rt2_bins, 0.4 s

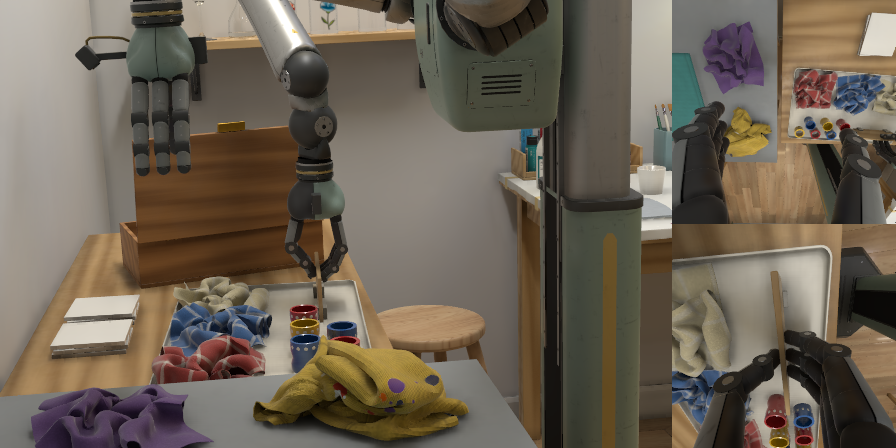R 317 -27 70, 1 0 -100, -100 0 -1, 1, tips 0 -10 144, 23 8 147, 0 8 147, -23 8 146. L 494 382 331, -1 0 -100, 0 -100 0, 126, tips 0 76 145, 23 -74 147, 0 -74 147, -23 -74 147. Base. Camera 350 1644 511, -4 -98 -22, -100 5 -5

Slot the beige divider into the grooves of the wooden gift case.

0 128 128 132 128 128 128 255 128 128 128 128 128 128 128 128 128 128 128 128 128 128 128 128 128 128 0 128 128 128 128 128 128 128 128 128 128 128 128 128 128 128
